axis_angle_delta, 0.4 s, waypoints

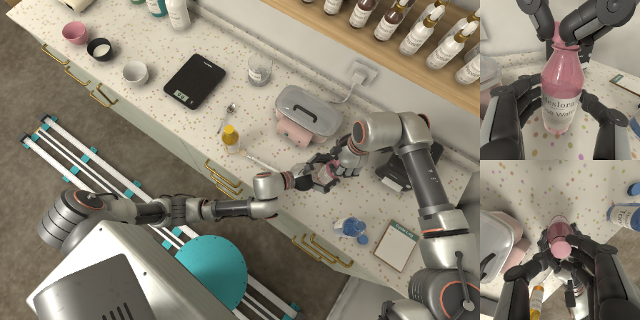R 622 -120 173, 0 -1 -100, -72 -69 1, 21, tips 0 -18 144, 23 17 145, 0 21 146, -23 7 143. L 625 -124 81, 80 -58 -18, -59 -81 0, 52, tips 0 36 144, 23 -33 146, 0 -34 146, -23 -34 146. Base. Camera 267 -52 938, 22 21 -95, 64 -77 -2

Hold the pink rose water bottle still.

right position: 0.9 0.1 0.0; rotation: 0.00 -0.01 -1.00 47.8; gripper: 0.6; thumb: 0.0 2.2 -1.0; index: 0.0 -1.2 -0.4; middle: 0.0 -1.7 -0.5; ring: 0.0 -0.3 -0.1
left position: 0.0 0.0 0.0; rotation: -0.93 0.07 0.36 0.1; gripper: 3.8; thumb: 0.0 -2.7 -0.7; index: 0.0 1.5 -0.3; middle: 0.0 1.6 -0.3; ring: 0.0 1.6 -0.3
base: 0.0 0.0 0.0
